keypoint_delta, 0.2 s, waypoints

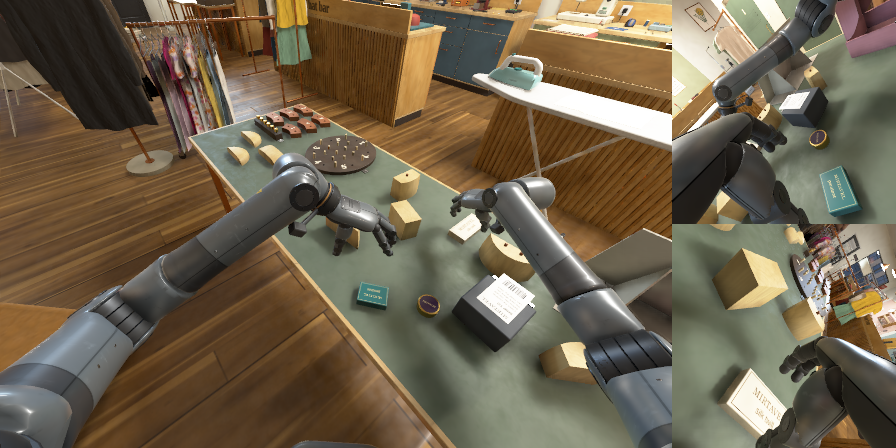R 400 558 563, 28 94 20, -61 1 80, 76, tips 17 1 124, 28 93 125, 6 93 124, -17 93 121. L 58 449 362, 14 99 0, -99 14 1, 96, tips 17 11 123, 29 -102 125, 6 -105 124, -18 -105 121. Base. Head 3 46. Camera 626, 0 72 70, 100 0 0

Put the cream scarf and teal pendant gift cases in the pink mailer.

R500499500498500503504500496t500500500i500500500m500500500r500500500 L519533486501501513499501480t500499500i500499500m500500500r500500500 B500500500
